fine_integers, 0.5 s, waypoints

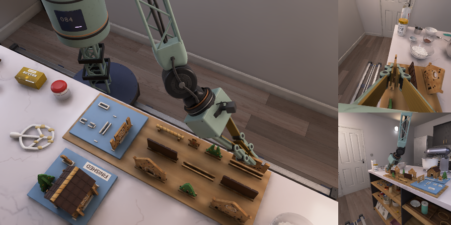R 901 681 102, 37 63 -68, 86 -51 0, 7. Base. Camera 1246 427 892, -55 2 -84, 4 100 0
90060,68109,10238,-22321,-12643,-9701,650,0,0,0

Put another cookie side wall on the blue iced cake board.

88842,64755,16117,-23307,-11401,-10051,775,-5,-3,0
